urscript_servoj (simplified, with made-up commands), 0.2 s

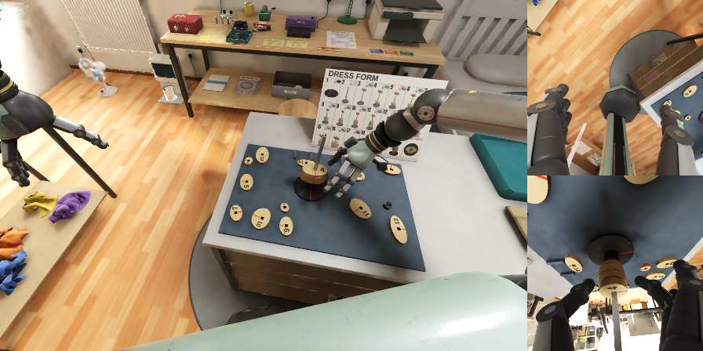R joints 101 70 -123 101 -43 21 -33, 503 -313 123, 16 51 -84, -93 37 4, 58, tips 0 -39 145, 23 87 141, 0 37 146, -23 87 140. L joints 139 46 -135 101 -79 30 -111, 496 344 332, 1 1 -100, 40 -92 0, 126, tips 0 76 145, 23 -74 147, 0 -74 147, -23 -74 147. Torso joints 739. Base. Camera 99 -14 682, 60 -11 -79, -19 -98 0
right: servoj([1.7698, 1.2195, -2.1403, 1.7681, -0.7543, 0.3677, -0.5688])
right: rq_move(137)
right: set_thumb([0.000, -0.039, 0.145])
right: set_index([0.023, 0.087, 0.141])
right: set_middle([0.000, 0.037, 0.146])
right: set_ring([-0.023, 0.087, 0.140])
left: servoj([2.4259, 0.8018, -2.3478, 1.7627, -1.3821, 0.5276, -1.9451])
left: rq_move(0)
left: set_thumb([0.000, 0.076, 0.145])
left: set_index([0.023, -0.074, 0.147])
left: set_middle([0.000, -0.074, 0.147])
left: set_ring([-0.023, -0.074, 0.147])
set_torso([0.739])
set_base([0.000, 0.000, 0.0000])

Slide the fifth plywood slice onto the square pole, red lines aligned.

right: servoj([1.8051, 1.3132, -2.1224, 1.9110, -0.8838, 0.2284, -0.3149])
right: rq_move(133)
right: set_thumb([0.000, -0.040, 0.145])
right: set_index([0.023, 0.099, 0.132])
right: set_middle([0.000, 0.038, 0.147])
right: set_ring([-0.023, 0.098, 0.133])
left: servoj([2.4246, 0.8012, -2.3486, 1.7600, -1.3813, 0.5275, -1.9471])
set_base([0.000, 0.000, 0.0002])
